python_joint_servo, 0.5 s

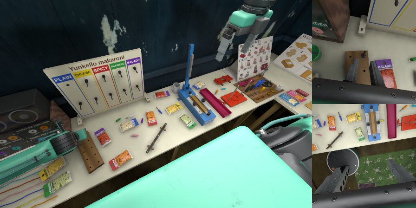R joints 14 112 7 119 119 -97 30, 395 -442 520, 0 0 -100, 1 -100 0, 110. L joints 62 48 -96 114 21 -66 -95, 588 211 103, 61 0 -79, 0 -100 0, 26. Torso joints 700. Base. Camera 135 -22 747, 57 -28 -78, -43 -90 1
right.servo_j([0.239, 1.946, 0.127, 2.084, 2.079, -1.691, 0.517])
right.gripper.move(0.110)
left.servo_j([1.076, 0.832, -1.674, 1.984, 0.358, -1.154, -1.653])
left.gripper.move(0.026)
torso.move(0.700)
base.move(0.000, 0.000, 0.000)

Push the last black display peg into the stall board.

right.servo_j([0.238, 1.947, 0.128, 2.084, 2.079, -1.691, 0.517])
left.servo_j([1.052, 0.794, -1.679, 1.895, 0.335, -1.106, -1.657])
left.gripper.move(0.012)
